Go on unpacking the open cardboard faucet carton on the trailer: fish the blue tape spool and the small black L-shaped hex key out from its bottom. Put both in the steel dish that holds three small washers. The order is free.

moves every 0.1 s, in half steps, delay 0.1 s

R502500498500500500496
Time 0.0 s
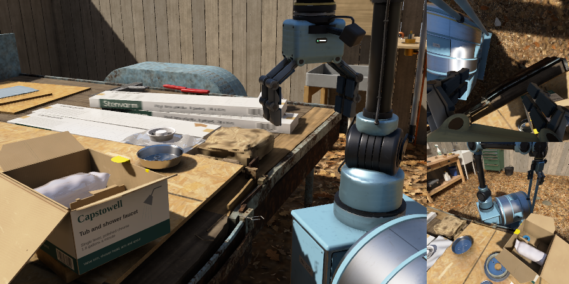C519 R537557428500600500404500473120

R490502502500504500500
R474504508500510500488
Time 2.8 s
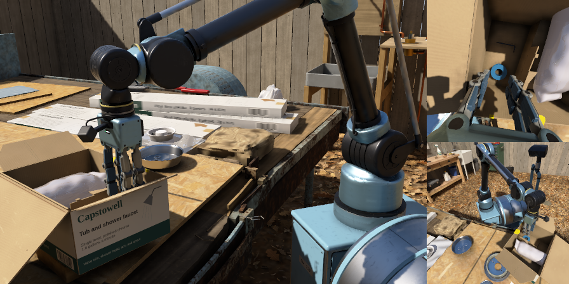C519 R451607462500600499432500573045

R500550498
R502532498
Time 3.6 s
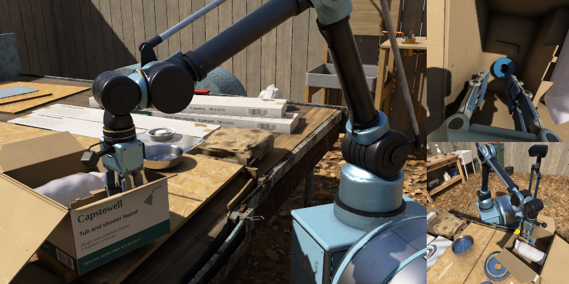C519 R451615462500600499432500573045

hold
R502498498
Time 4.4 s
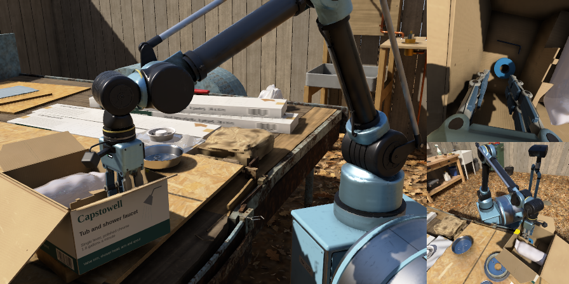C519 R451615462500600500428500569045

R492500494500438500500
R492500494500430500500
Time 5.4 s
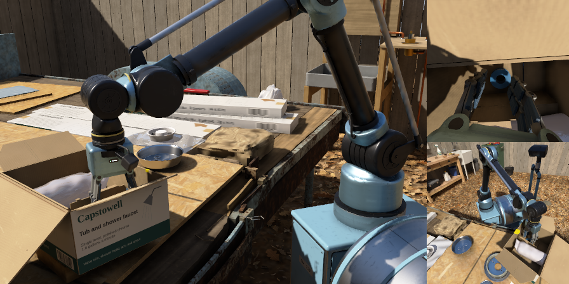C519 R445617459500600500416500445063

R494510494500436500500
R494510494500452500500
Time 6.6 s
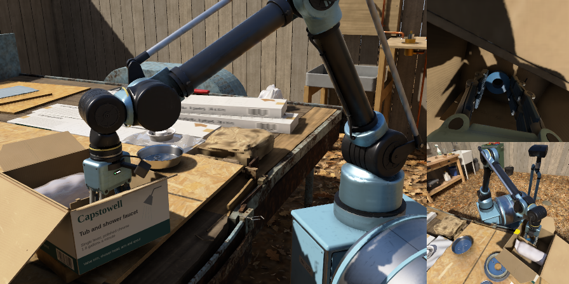C519 R444623459500600500443500418052

hold
hold
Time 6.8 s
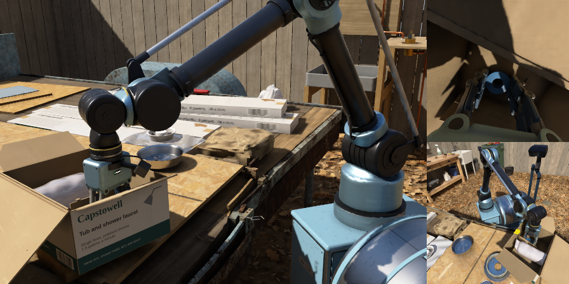C519 R444623459500600500443500418052

hold
R500484500
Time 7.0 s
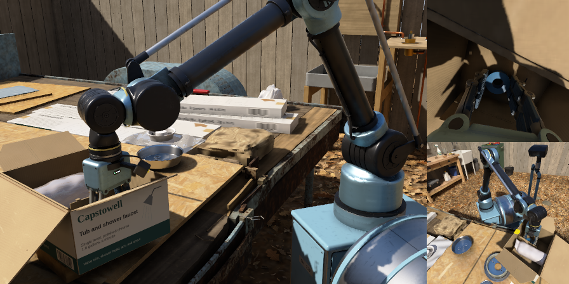C519 R444623459500600500443500418052

R502464500
R502436498
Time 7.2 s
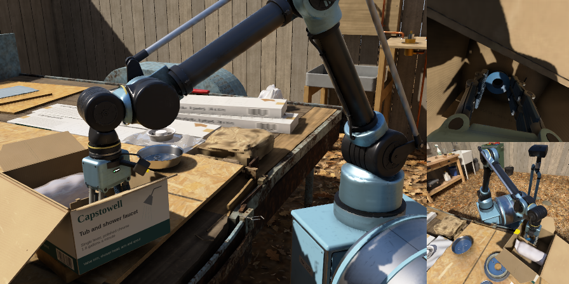C519 R444619459501600500443500418052

R500414498
R500396498
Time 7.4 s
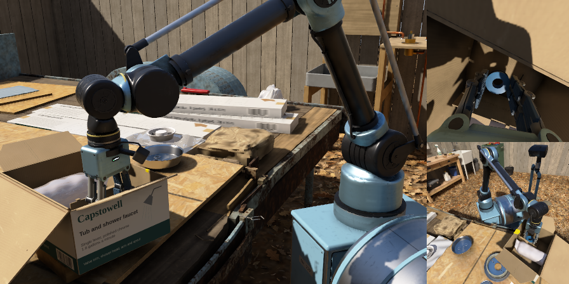C519 R444613459501600500443501418052

R502390500
R506390506
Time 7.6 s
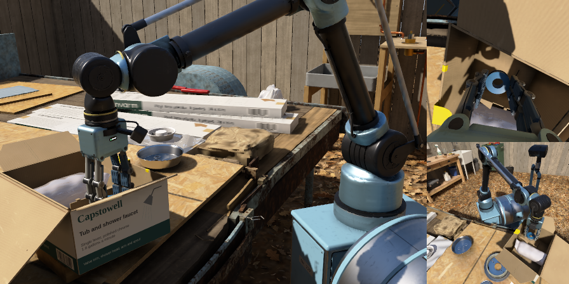C519 R444602459501600500443501418052

R512396516
R526420538500490502500
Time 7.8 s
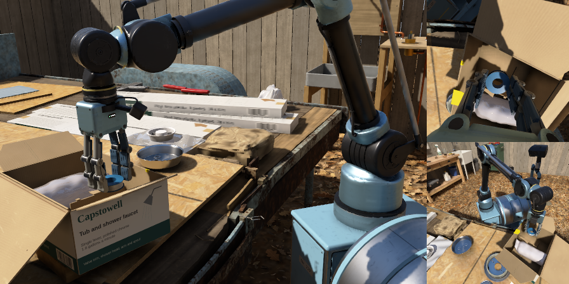C519 R445588460501600500443500418052

R540450560500476502500
R548478582500470500500
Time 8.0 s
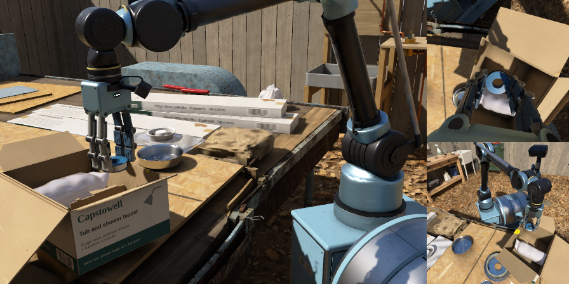C519 R449583467500600500449500414052

R548494594500468500500
R539506604502468500500
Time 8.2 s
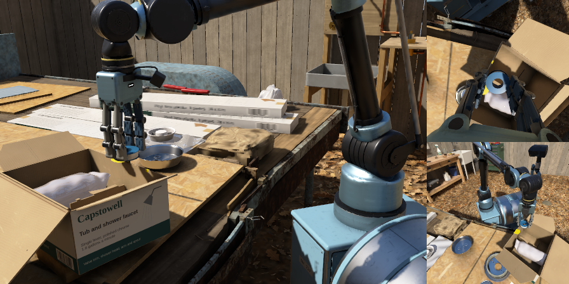C519 R454582476500600499460499408052

R527510606502468500500
R511516608502468498500
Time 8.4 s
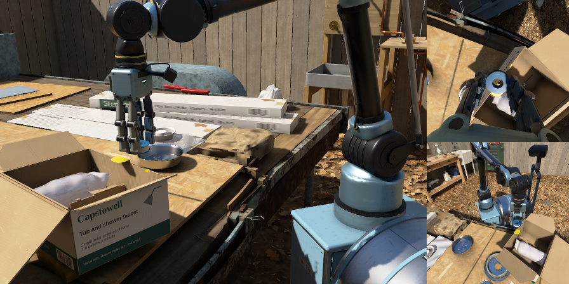C519 R457583488499600499471499404052

R499518610502470498500
R493522608502474500500
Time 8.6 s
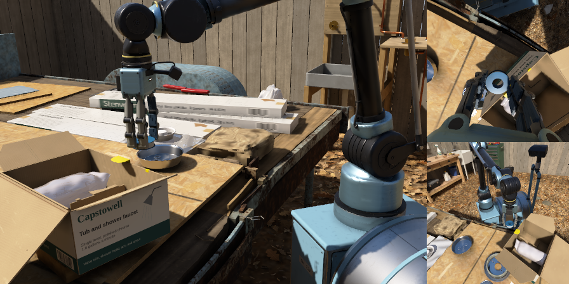C519 R457585499500600499482499402052

R493526606502476500500
R493528602502474500500
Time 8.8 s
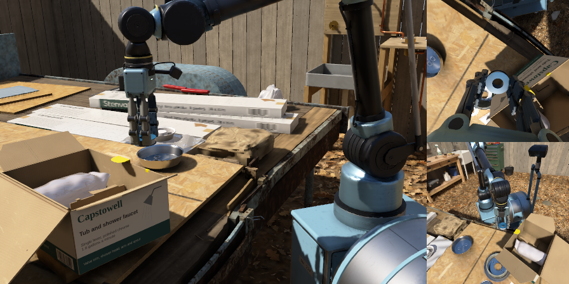C519 R456588510500600499490499400052

R492528598502470500500
R492530600502466500500
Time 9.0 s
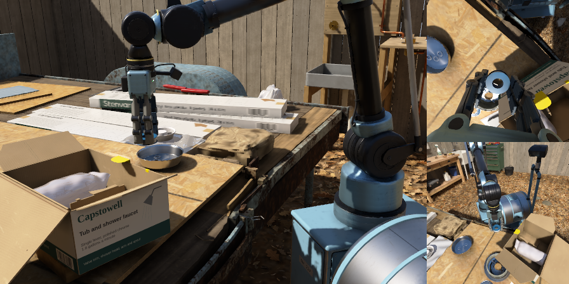C519 R455590518500600499498499400052

R493534604502464500500
R491538606502466500500
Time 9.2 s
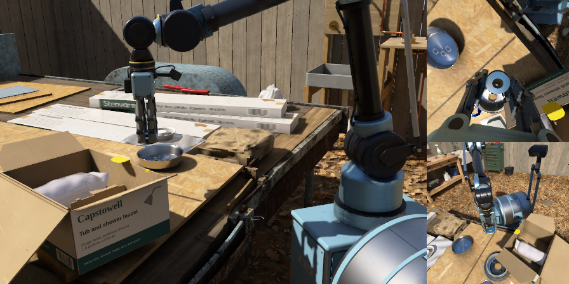C519 R454595532500600499514499401052

R491536606502468502500
R491536606502470502500
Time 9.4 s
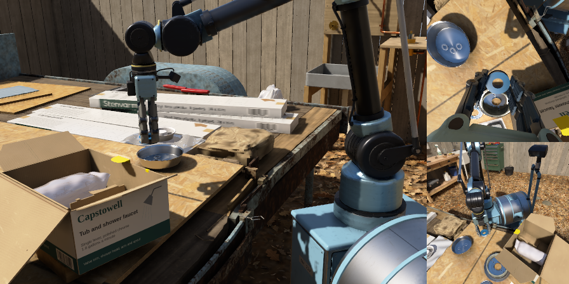C519 R453599543500600499525499403052

R493538604504470500500
R493538604504470500500
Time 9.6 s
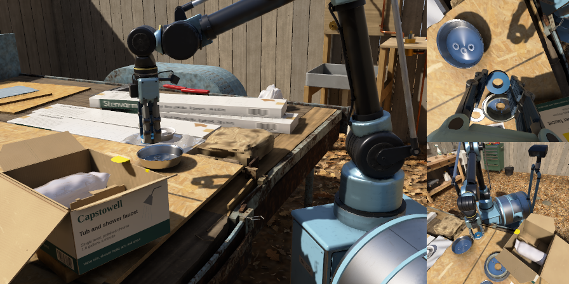C519 R453603554500600499536499407052

R492534598502470500500
R492528580502472500500
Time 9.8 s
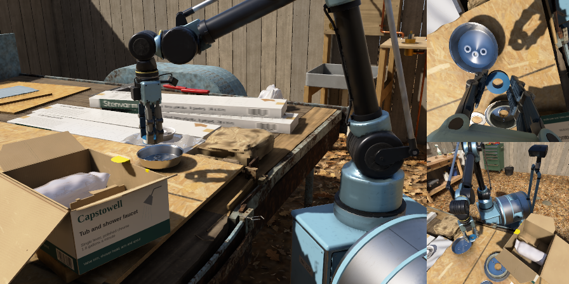C519 R452606564500600499546499411052

R494524560502476500500
R496522544502484500500
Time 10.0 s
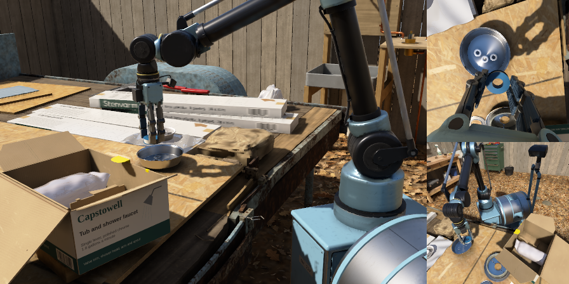C519 R452608570500600499552499415052

R496524536502492500500
R496534534502496500500
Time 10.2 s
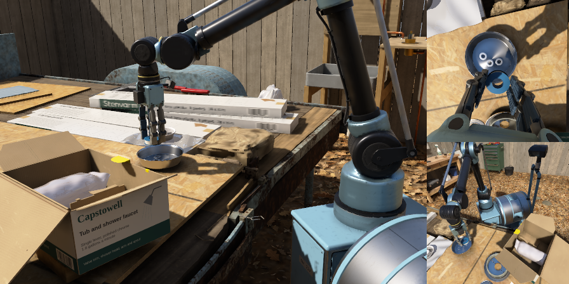C519 R451612575500600500557500418052

R498544534
R498538522
